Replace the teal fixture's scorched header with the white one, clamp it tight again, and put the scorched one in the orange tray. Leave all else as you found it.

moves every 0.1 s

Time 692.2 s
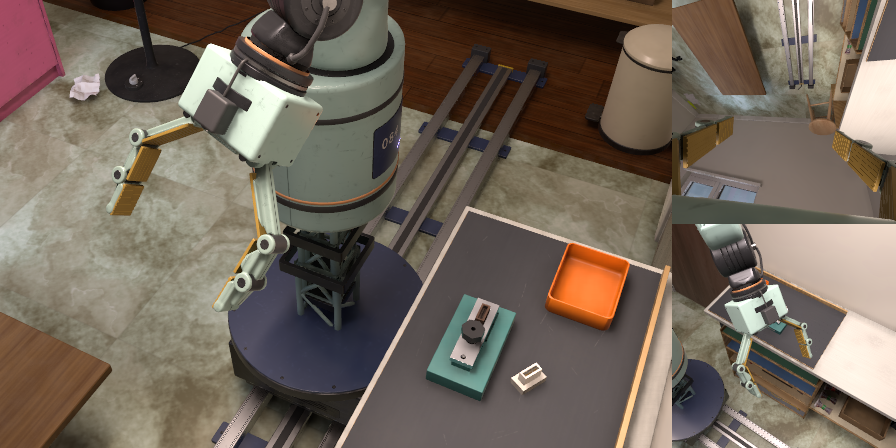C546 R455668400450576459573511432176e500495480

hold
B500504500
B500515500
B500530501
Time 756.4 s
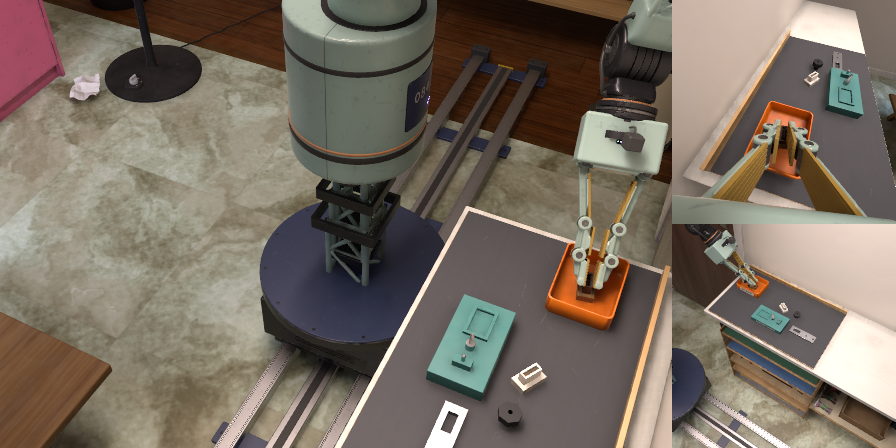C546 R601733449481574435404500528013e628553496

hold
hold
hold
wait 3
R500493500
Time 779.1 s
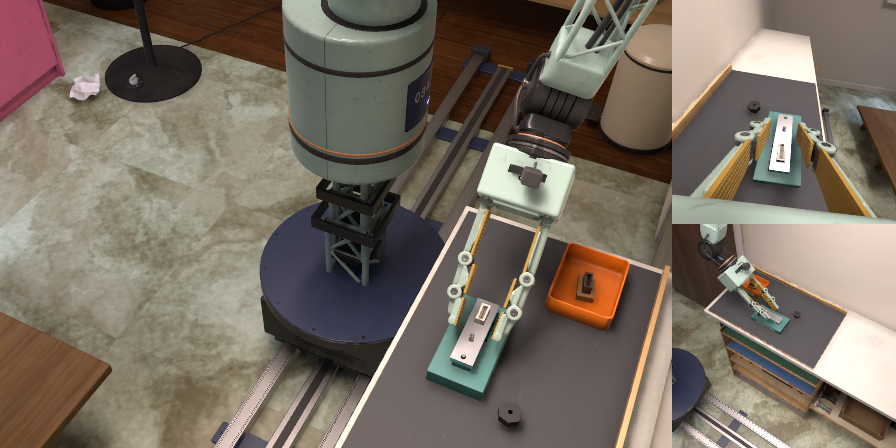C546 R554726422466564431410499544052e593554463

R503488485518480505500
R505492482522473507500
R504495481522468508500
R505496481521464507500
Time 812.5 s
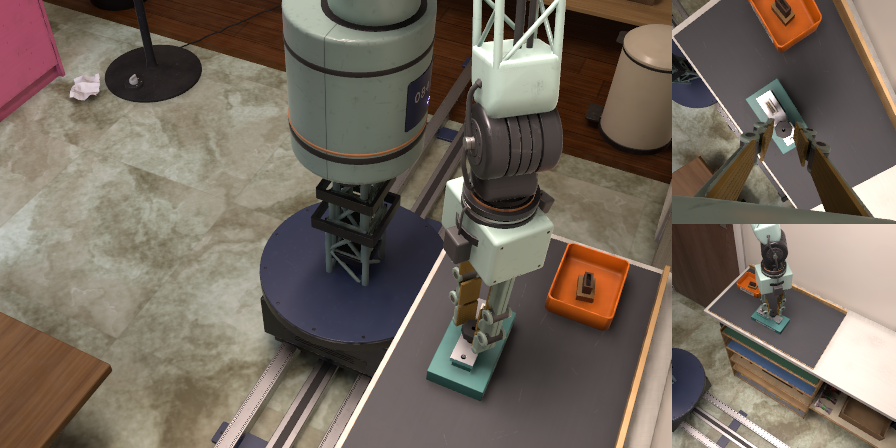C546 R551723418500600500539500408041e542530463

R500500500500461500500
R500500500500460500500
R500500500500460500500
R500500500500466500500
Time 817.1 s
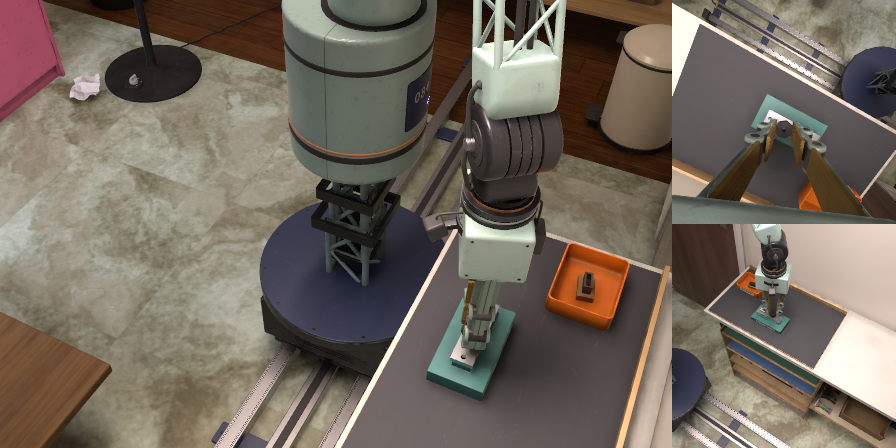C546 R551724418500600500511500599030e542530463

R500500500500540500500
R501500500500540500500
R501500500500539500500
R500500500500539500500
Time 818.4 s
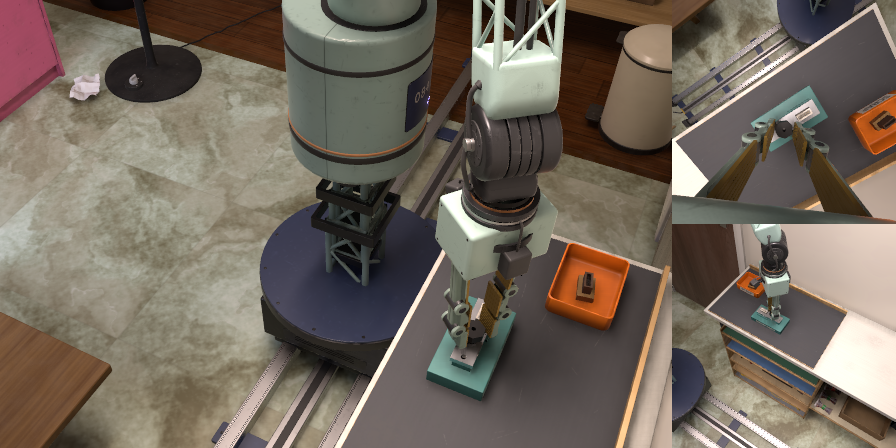C546 R551724418500600500592500539041e542530463

hold
hold
R500500500500494500500
R500500500500478500500
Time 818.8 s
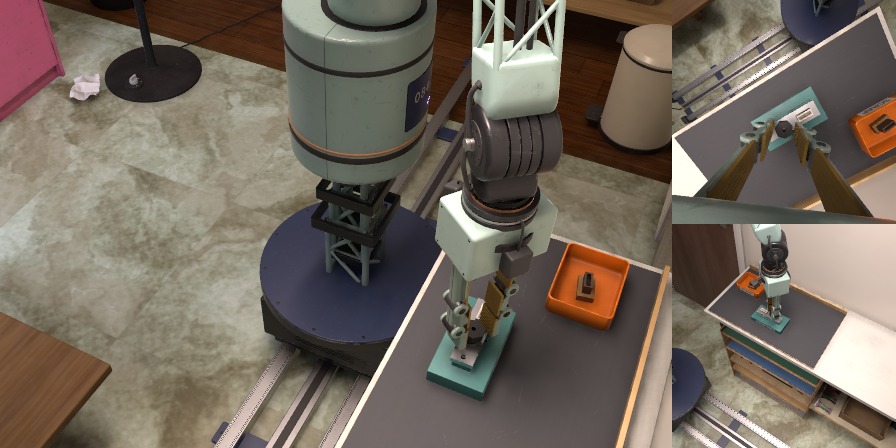C546 R551724418500600500589500546041e542530463

R500500500500465500500
R501500500500460500500
R501500500500460500500
R500500500500460500500
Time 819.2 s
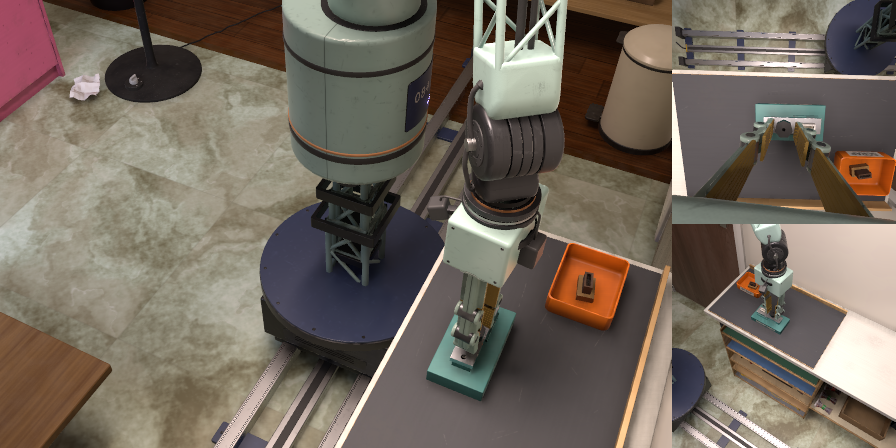C546 R551724418500600500548500588040e542530463

R499500500500460500500
R500500500500460500500
R500500500500461500500
R500500500500461500500
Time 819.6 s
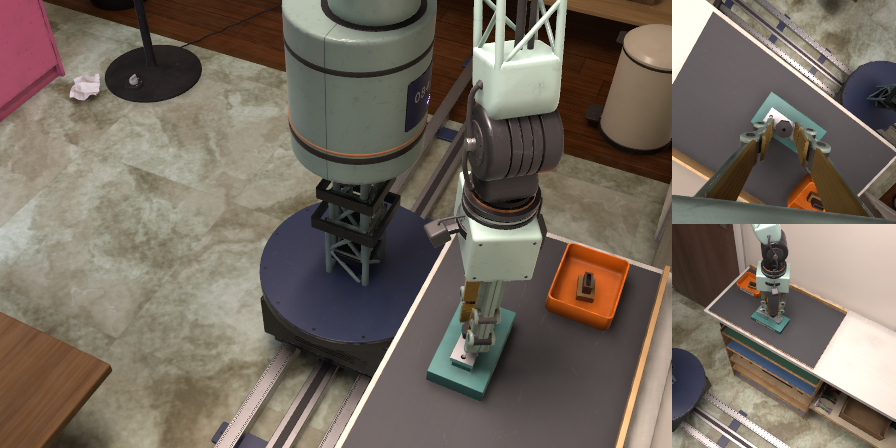C546 R551724418500600500490500599040e542530463

R500500500500460500500
R500500500500460500500
R500500500500460500500
R500500500500461500500
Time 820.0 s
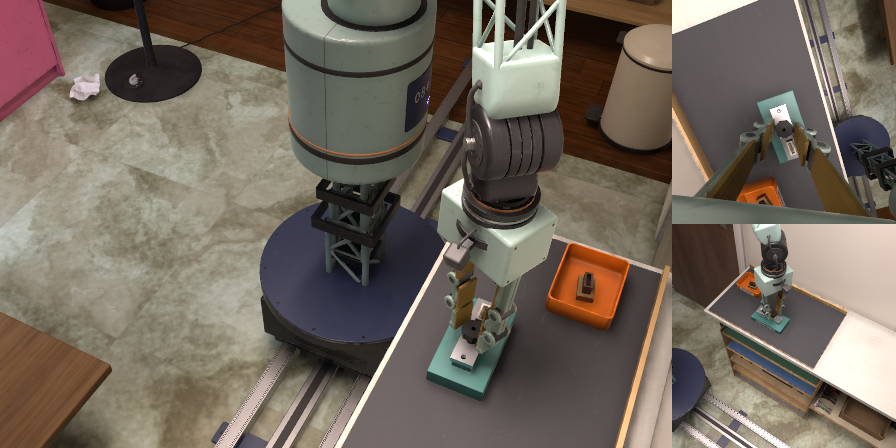C546 R551724418500600500435500576040e542530463

R500500500500461500500
R500500500500460500500
R500500500500460500500
R500500500500461500500
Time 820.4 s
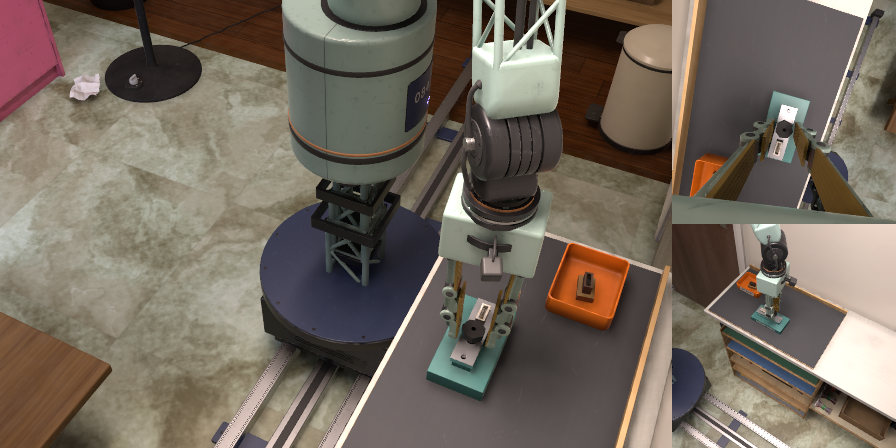C546 R551724418500600500403500525040e542530463

R500500500500461500500
R500500500500460500500
R500500500500460500500
R500500500500461500500
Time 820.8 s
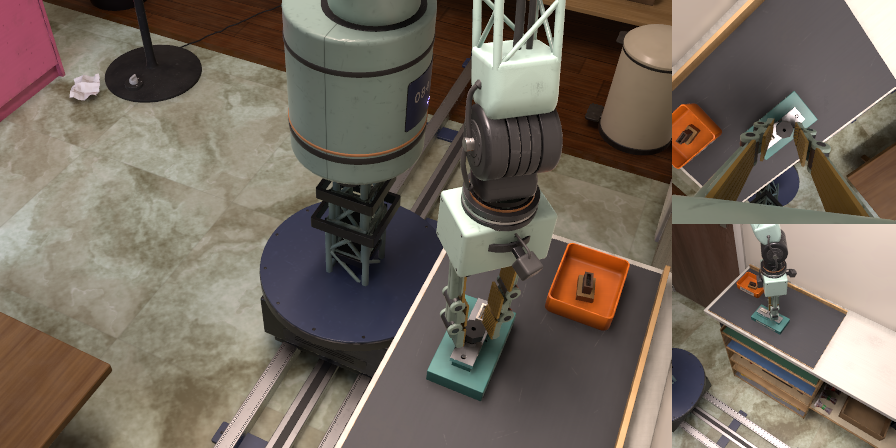C546 R551724418500600500404500473040e542530463

R500500500500461500500
R500500500500460500500
R500500500500460500500
R500500500500460500500
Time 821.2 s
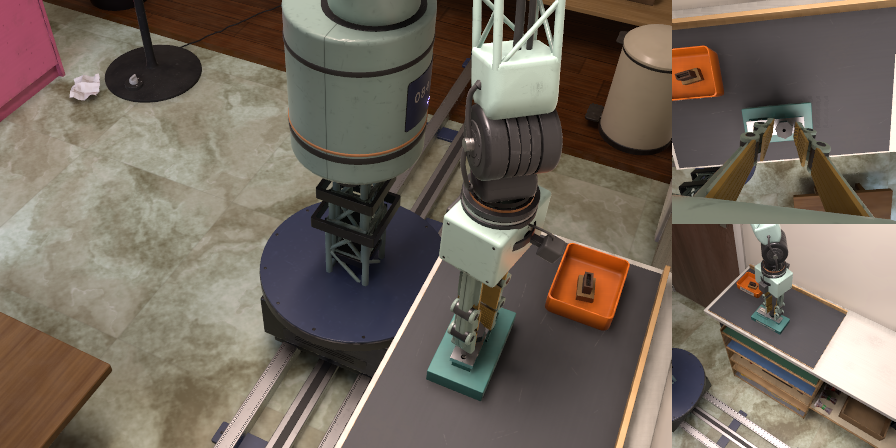C546 R551724418500600500442500419040e542530463

R500500500500467500500
R500500500500482500500
hold
hold
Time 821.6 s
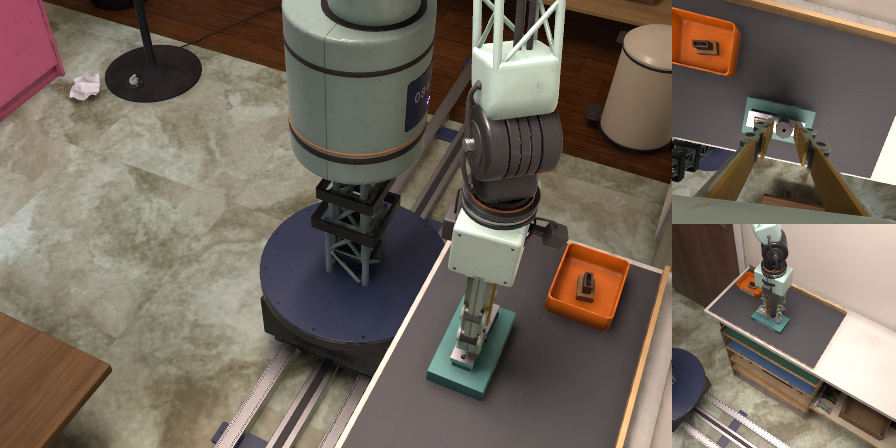C546 R551724418500600500463501407040e542530463

R500500500500501500460
hold
hold
hold
hold
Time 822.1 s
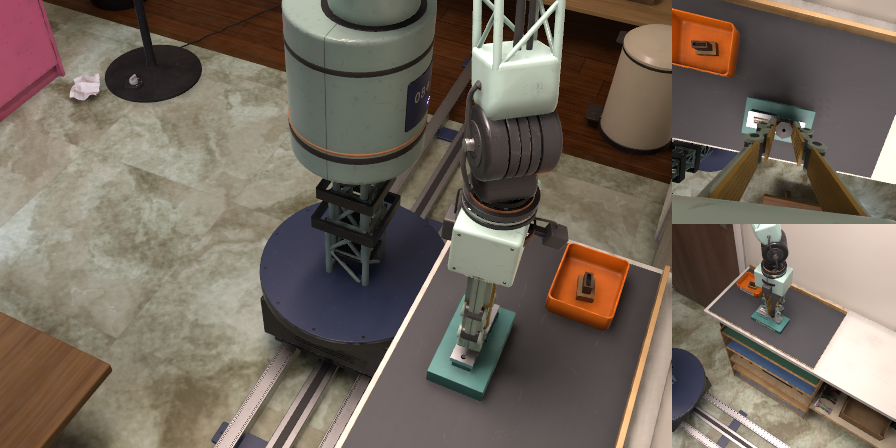C546 R551724418500600500462500407031e542530463

hold
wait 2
R500500500500517500500
R500500500500534500500
R500500500500540500500
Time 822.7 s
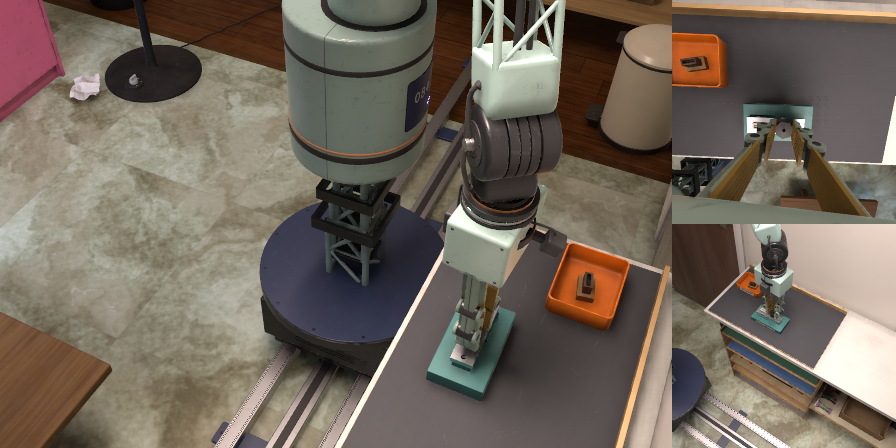C546 R551724418500600500440500420030e542530463

R500500500500540500500
R500500500500540500500
R500500501500540500500
R500500501500540500500
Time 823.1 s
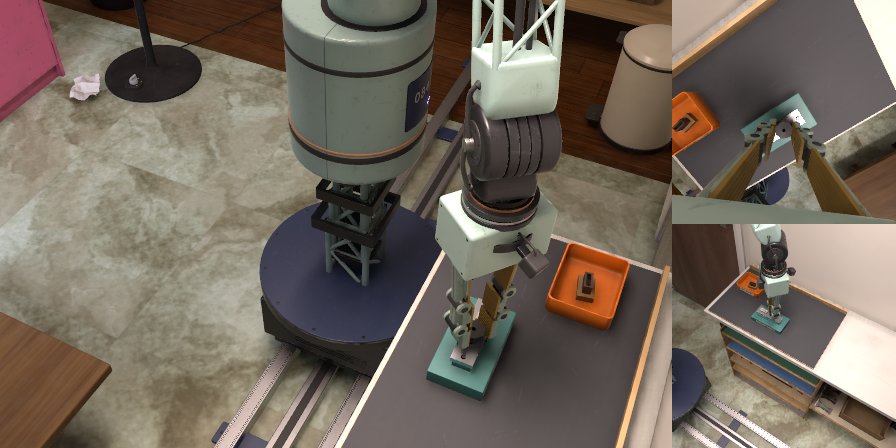C546 R551724417500600500405500468030e542530463

R500500501500540500500
R500499501500540500500
R500499501500540500500
R500499501500540500500
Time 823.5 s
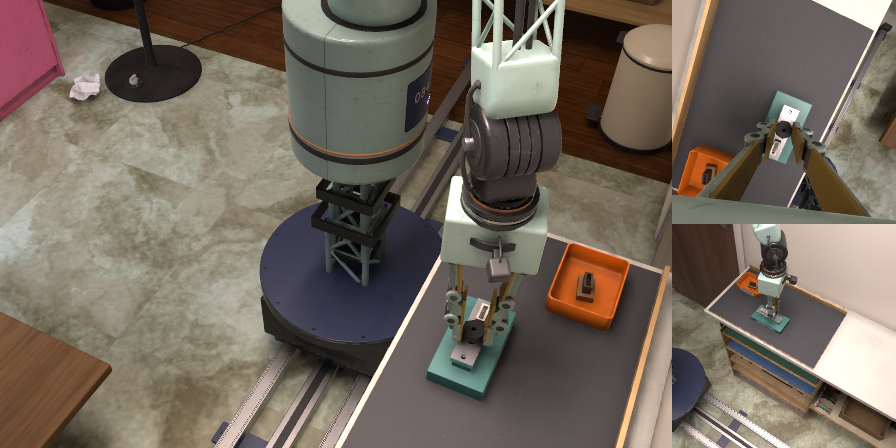C546 R551724417500600500404500528030e542530463

R501499500500541500500
R501499500500541500500
R501499500500540500500
R501499500500540500500
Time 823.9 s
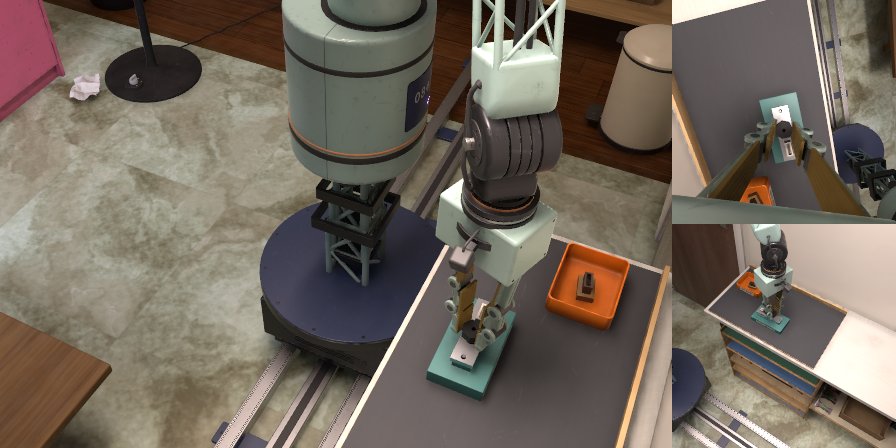C546 R551724418500600500438500578030e542530463

R501499500500540500500
R501499500500540499500
R501499500500540499500
R501499500500540499500
